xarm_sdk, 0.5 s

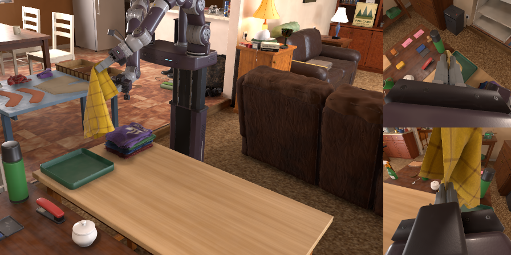R 597 103 1178, 94 29 -19, 32 -94 13, 5. L 638 92 1299, 62 -51 -60, -76 -58 -29, 7. Base. Camera 1645 1269 1711, -75 -52 -40, -58 81 5
right.set_servo_cartesian([596.7, 103.5, 1178.0, 146.0, -76.6, 52.2])
right.set_gripper_position(49)
left.set_servo_cartesian([637.8, 91.6, 1299.2, -154.2, -48.4, -72.5])
left.set_gripper_position(62)
base.move(0.0, 0.0, 0.0)

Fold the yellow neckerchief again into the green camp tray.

right.set_servo_cartesian([596.3, 115.8, 1179.7, 175.0, -79.7, 22.9])
right.set_gripper_position(4)
left.set_servo_cartesian([636.5, 92.8, 1300.1, -148.2, -41.3, -85.5])
left.set_gripper_position(61)
base.move(0.0, -0.1, 0.0)
